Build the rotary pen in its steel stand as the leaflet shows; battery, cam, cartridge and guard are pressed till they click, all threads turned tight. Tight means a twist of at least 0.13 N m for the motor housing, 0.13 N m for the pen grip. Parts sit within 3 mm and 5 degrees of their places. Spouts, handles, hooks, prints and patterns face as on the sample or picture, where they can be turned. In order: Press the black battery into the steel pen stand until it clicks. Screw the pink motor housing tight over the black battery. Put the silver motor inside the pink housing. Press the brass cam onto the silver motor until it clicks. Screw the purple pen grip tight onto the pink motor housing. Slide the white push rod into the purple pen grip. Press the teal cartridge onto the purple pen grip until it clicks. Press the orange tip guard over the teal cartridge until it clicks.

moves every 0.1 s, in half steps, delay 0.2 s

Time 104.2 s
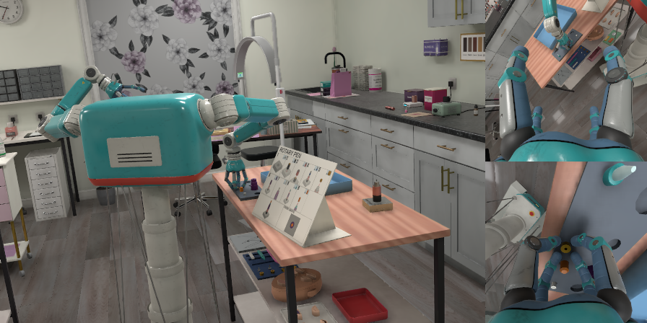C513 R484662821500600500598500480026t500480623i519500623m500519623r481500623e531575777 L378561830576565492501486401126t500573623i573500623m500427623r427500623e295576806

Rt500505500i495500500
R501500498t500505500i495500500m500495500r505500500
Rt500505500i495500500m500495500r505500500
Rt500505500i495500500m500495500r505500500
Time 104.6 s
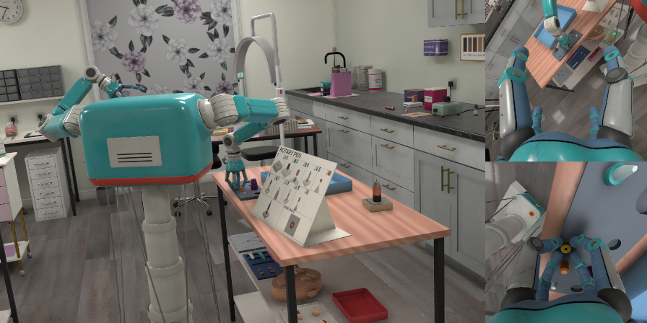C513 R484662821500600500598500480018t500485623i515500623m500516623r484500623e531575777 L378561830576565492501486401126t500573623i573500623m500427623r427500623e295576806

Rt500505497i492500496m500492496r508500496
R498500499t500516489i476500484m500476484r524500484
Rt500519486i472500479m500472479r528500479
Rt500520486i471500477m500471478r529500478
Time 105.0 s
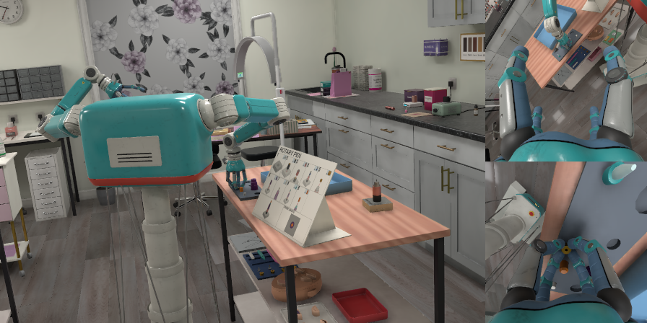C513 R484662821500600500598500480010t500489622i511500622m500512622r488500622e531575777 L378561830576565492501486401126t500573623i573500623m500427623r427500623e295576806

Rt500526480i464500466m500464467r535500467
Rt500526479i463500465m500463465r537500465
Ri463500465
Rt500527478
